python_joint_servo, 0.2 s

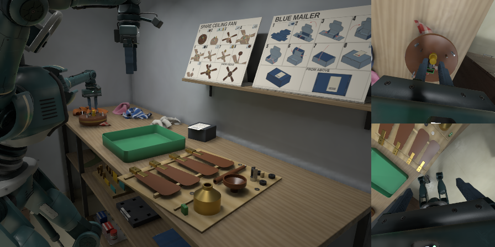R joints 150 20 -119 82 -36 97 -129, 405 -100 423, 0 0 -100, 0 -100 0, 110. L joints 111 117 -90 56 72 -99 58, 60 787 119, 1 0 -100, -86 -51 -1, 27. Torso joints 351. Base. Camera 488 -943 477, 10 96 -26, 100 -10 1
right.servo_j([2.614, 0.355, -2.076, 1.437, -0.632, 1.697, -2.257])
right.gripper.move(0.110)
left.servo_j([1.939, 2.035, -1.578, 0.973, 1.258, -1.736, 1.015])
left.gripper.move(0.027)
torso.move(0.351)
base.move(0.000, 0.000, 0.000)

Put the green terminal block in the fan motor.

left.servo_j([1.923, 2.029, -1.544, 0.973, 1.253, -1.757, 1.014])
